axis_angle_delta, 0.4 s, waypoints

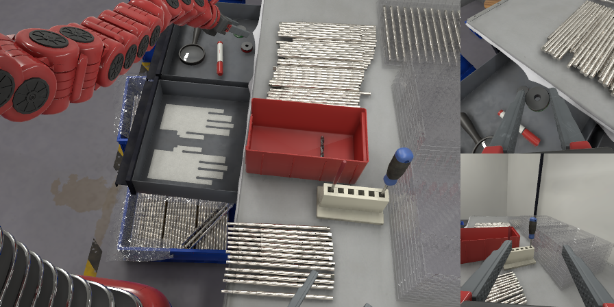R 631 50 942, 46 88 -7, 89 -46 3, 80. L 395 814 758, 50 51 -70, 71 -70 0, 37. Camera 492 -147 1642, -7 52 -85, 99 12 0

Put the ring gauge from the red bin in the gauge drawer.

right position: 0.0 0.0 -4.4
left position: 0.0 0.0 -4.4; rotation: 0.68 -0.20 -0.71 0.1; gripper: 2.7
